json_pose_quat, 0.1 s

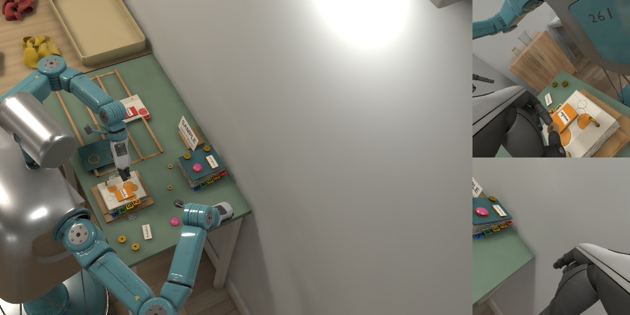R 468 -413 175, 0 0 -100, 100 -9 0, 72, tips 15 -12 123, 16 106 124, 6 44 74. L 384 -40 107, 1 0 -100, 35 94 0, 5, tips 17 -32 106, 18 -61 108, 6 -43 69. Base. Camera -159 -864 1665, 47 33 -82, 70 -70 12
{"right": {"position": [0.468, -0.413, 0.175], "rotation": [0.000, 0.737, 0.676, 0.003], "gripper": 0.072, "thumb": [0.015, -0.012, 0.123], "index": [0.016, 0.106, 0.124], "middle": [0.006, 0.044, 0.074]}, "left": {"position": [0.384, -0.040, 0.107], "rotation": [0.004, 0.178, 0.984, 0.001], "gripper": 0.005, "thumb": [0.017, -0.032, 0.106], "index": [0.018, -0.061, 0.108], "middle": [0.006, -0.043, 0.069]}, "base": [0.000, 0.000, 0.000]}

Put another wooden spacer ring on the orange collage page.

{"right": {"gripper": 0.071}, "left": {"position": [0.344, -0.020, 0.110], "rotation": [0.001, 0.246, 0.969, 0.003], "gripper": 0.004, "thumb": [0.017, -0.033, 0.105], "index": [0.018, -0.059, 0.106]}}
